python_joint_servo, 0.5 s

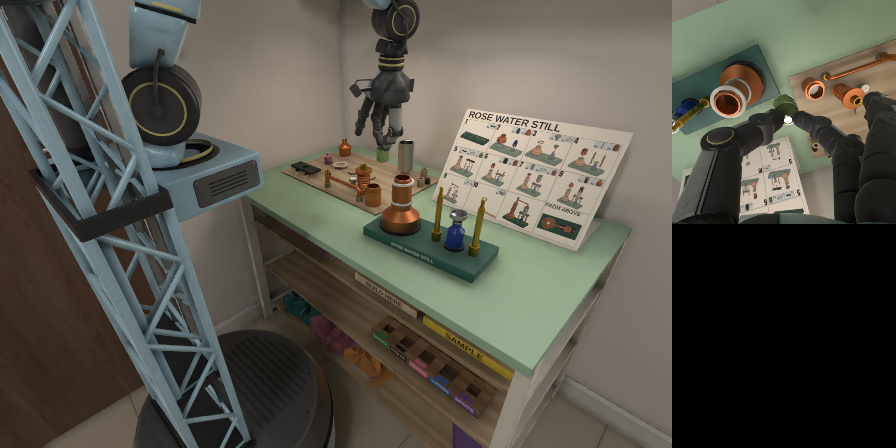R joints 30 18 7 126 5 37 -92, 520 -179 995, 2 9 -100, 44 89 9, 10, tips 0 -12 175, 30 99 175, 0 22 178, -30 95 176. Torso joints 520. Base. Camera -205 -707 1285, 60 61 -52, 68 -73 -5
arm.servo_j([0.524, 0.318, 0.116, 2.206, 0.090, 0.640, -1.602])
arm.gripper.move(0.010)
arm.move_thumb(0.000, -0.012, 0.175)
arm.move_index(0.030, 0.099, 0.175)
arm.move_middle(0.000, 0.022, 0.178)
arm.move_ring(-0.030, 0.095, 0.176)
torso.move(0.520)
base.move(0.000, 0.000, 0.000)

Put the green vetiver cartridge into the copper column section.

arm.servo_j([0.612, 0.331, 0.029, 2.169, 0.097, 0.677, -1.707])
arm.gripper.move(0.000)
arm.move_thumb(0.000, -0.009, 0.174)
arm.move_index(0.030, 0.112, 0.166)
arm.move_middle(0.000, 0.013, 0.176)
arm.move_ring(-0.030, 0.110, 0.167)
torso.move(0.519)
